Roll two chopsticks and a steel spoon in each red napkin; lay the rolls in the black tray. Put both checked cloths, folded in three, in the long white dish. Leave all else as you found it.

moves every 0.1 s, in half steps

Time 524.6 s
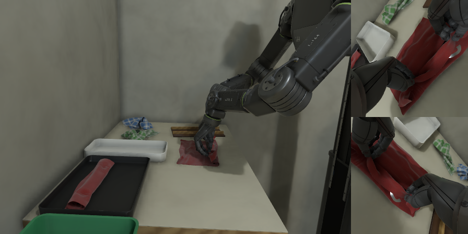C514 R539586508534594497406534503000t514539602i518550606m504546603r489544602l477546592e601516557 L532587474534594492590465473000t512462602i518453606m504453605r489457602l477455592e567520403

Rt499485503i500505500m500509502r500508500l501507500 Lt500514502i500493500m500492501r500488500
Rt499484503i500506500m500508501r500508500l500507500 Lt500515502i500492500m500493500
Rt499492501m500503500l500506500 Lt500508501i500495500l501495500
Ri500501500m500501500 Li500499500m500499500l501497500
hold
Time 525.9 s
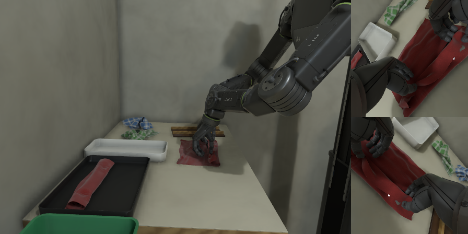C514 R537586508532595497405532503018t512524604i518555605m504555605r489555602l477557592e601516556 L530587474531595493591468474018t513476604i518446605m504445605r489445602l477443592e567519403

R469498502500502514500 L472498499504496515500
R465498504500502516500 L472496499504496515500
R465496506500502516500 L474494497506494515500
R467494506500500518500e492498501 L478492497506494517500
R469492506500500518500 L480490496506492517500
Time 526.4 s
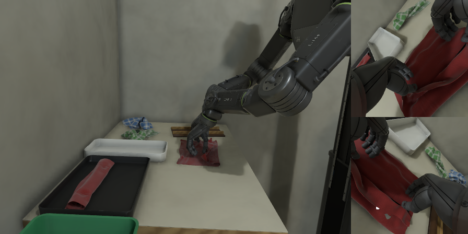C514 R529586510521598497402521503018t512524604i518555605m504555605r489555602l477557592e600516555 L524586474520598497595480476018t513476604i518446605m504445605r489445602l477443592e567519402

R469490504500500518500t500497500i500504500m500503500r500503500l500504500 L482488496506492517500t500504500i500496500m500497500r500496500l500496500
R469488504500500518500t500491500i500509500m500509500r500509500l500509500 L482486496506492515500t500509500i500491500m500491500r500491500l500491500
R469488504498500518500i500509500l500509500 L482486496506492515500t500509500i500491500r500491500l500491500
R469488504498500516500 L480486496504492517500e499496496
R469488506500500516500 L480488496504492517500
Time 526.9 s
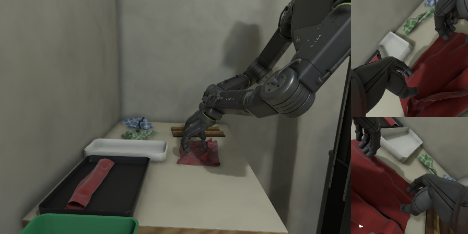C514 R521584511508600496400508503036t512515604i518564605m504564605r489564602l477566592e599516556 L519584474509600502598491481036t512485604i518436605m504437605r489436602l477434592e568520400

R469488506500498516500 L478488495502492514500m500499500
R471488505502498516500 L479488493502492514500
R477488503501498512500 L483490494
R484490502501500508500 L488492497501496508500
R492494501 L494496497
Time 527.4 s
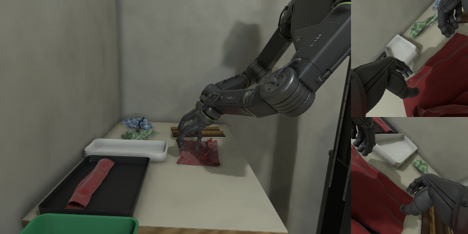C514 R516582512500600497400500502037t512515604i518564605m504564605r489564602l477566592e599516555 L515582473501600504599500486037t512485604i518436605m504436605r489436602l477434592e567520400

hold
R500498498500500502500 L500498498
hold
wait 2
R500504498 L502504498
R500510498 L502510498
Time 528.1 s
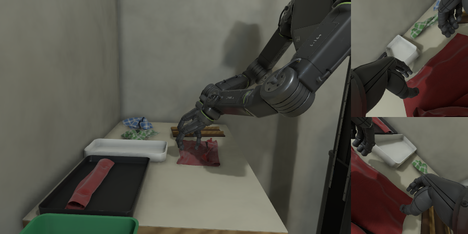C514 R515582512499600496400499502037t512515604i518564605m504564605r489564602l477566592e599516555 L514582473500600503599500486037t512485604i518436605m504436605r489436602l477434592e567520400

R500518498 L502518500
R500522498 L502522500
R500524500 L502524500
R498524498500498500500 L502524500
R498522498 L502522500
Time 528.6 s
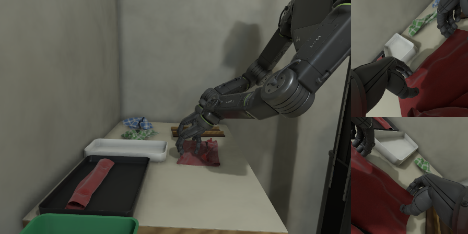C514 R515587512499600496400499502037t512515604i518564605m504564605r489564602l477566592e598518553 L514587474500600504599500486037t512485604i518436605m504436605r489436602l477434592e569521403

R498518498 L502518500
L502510500
hold
R502500498
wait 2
R502500498 L502500498
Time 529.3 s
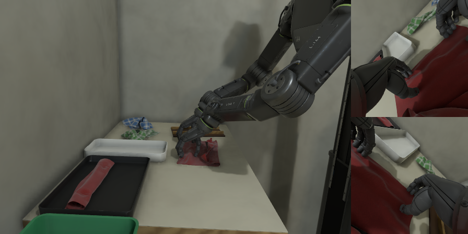C514 R514589512499600496400499501037t512515604i518564605m504564605r489564602l477566592e598518551 L514589474500600503599500486037t512485604i518436605m504436605r489436602l477434592e569521404

R502502498 L502502498
R502504498 L502504498
R502506498 L502506498
R502508498 L500506498
R502506498 L500506498
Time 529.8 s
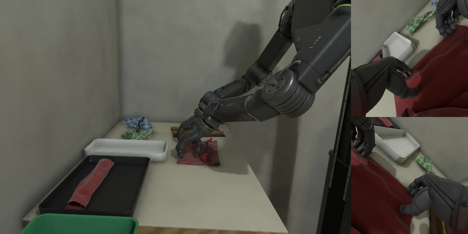C514 R514590512499600496400499501036t512515604i518564605m504564605r489564602l477566592e598518551 L514590474500600504599501486037t512485604i518436605m503436605r489436602l477434592e569521404

hold
R502504498t501499501m500501501
hold
Lm500499501
hold
Lt500500501
Rt502499500
Rt502498500 Lt501500501m500499502
Rt501501500i500498500m500499500r500498500l500498500 Lt501498500i500502500m500501501r500502500l500502500
Rt501507499i500497500m500498500r500494500l500494500 L504506499t501491499i500504500m500502500r500506500l500506500
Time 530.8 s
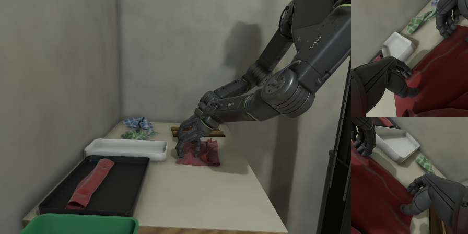C514 R514590512499600496400499501036t512515605i518563605m503563605r489563602l477565592e598519551 L514590474500600504599500486036t512485605i518437605m503437605r489436602l477435592e569521405

R504504499t501514497i500494499m500497499 L504504497t501483496i500508499m500504499r500506500l500506500
Rt502521495i500491498m500495499 L506504497t502478494i500511498m500506499r500505500l500505500
R506504499t502519495i500490498m500494499r500497500l500497500 Lt502482495i500510498m500506499r500504500l500504500
Ri500492499m500495500r500497500l500497500 L506502497t501489497i500507499m500505500r500504500l500504500
R508502499t500507498i500494499m500495500r500496500l500496500 L506502497i500505499m500504500r500505500l500505500
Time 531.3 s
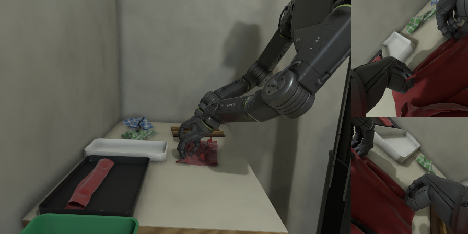C514 R515590512499600496400499501003t515538599i518552603m504556603r489557602l476558592e598519551 L515590474500600504599500486002t515462599i518450603m503445603r489445602l477443592e570521404

R508502499t500504499i500495499m500496500r500496500l500495500 L506504497t500497499i500504499m500504500r500505500l500505500
Rm500496500r500496500 L506504497t500497499m500504500r500504500l500504500
R506504499t500504499i500496499m500497500r500496500l501496500 Li499504499r500503500l500503500
Ri500495499m500497500r500497500 L506504497t500496499i499505499r500502500l500502500
R506504499t500505499r500498500l500498500 Lt500495499i499506499m500502501r500502500l500502500
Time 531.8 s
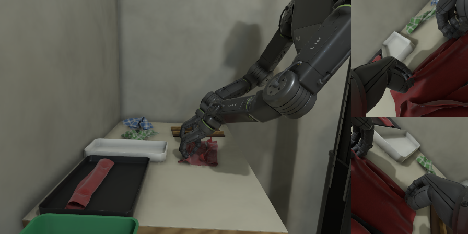C514 R515590512498600496400498501000t515539599i518550603m504551603r489551602l477553592e599519551 L516590474500600504599500486000t514462600i517450604m504449603r489450602l476448592e570522404

R506506499t500505498i499494499m500498500r500498500l500498500 L506504497t500494498m500502500
R508506499t500506498i499493498m500498500r500498500l500498500 Lt500493498i500508498m500503500r500502500l500502500
Rm500498500r500498500l500498500 L506504497t501492497r500502500l500502500
R508506501t500507497m500498500l500498500 Lm500503500r500502500
R508506501i500492498m500498500r500499500 L506506497t501492496i500510497r500502500l501502500
